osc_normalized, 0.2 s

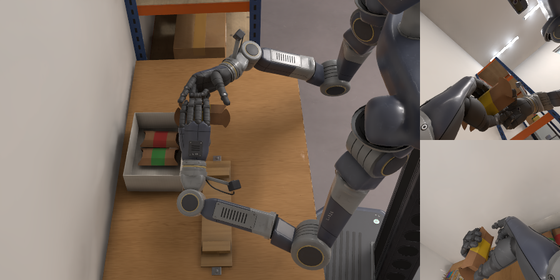R 496 15 1014, -14 99 4, 99 14 6, 72, tips 15 -13 123, 15 106 124, 6 43 74, -10 41 66, -21 39 59. L 491 48 1009, 16 -98 -8, 8 9 -99, 39, tips 15 -20 124, 21 -77 125, 4 -71 124, -12 -77 121, -28 -82 109. Base. Camera 249 951 1993, 16 -63 -76, -98 -19 -5

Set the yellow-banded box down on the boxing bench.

[0.006, -0.048, 0.009, 0.000, 0.000, 0.000, -0.50, 0.000, 0.000, 0.000, 0.000, 0.000, 0.000, 0.000, 0.000, 0.000, 0.000, 0.000, 0.000, 0.000, 0.000, 0.000, 0.000, 0.000, 0.000, 0.000, 0.000, 0.000, 0.50, 0.000, 0.000, 0.000, 0.000, 0.000, 0.000, 0.000, 0.000, 0.000, 0.000, 0.000, 0.000, 0.000, 0.000, 0.000, 0.000, 0.000, 0.000]
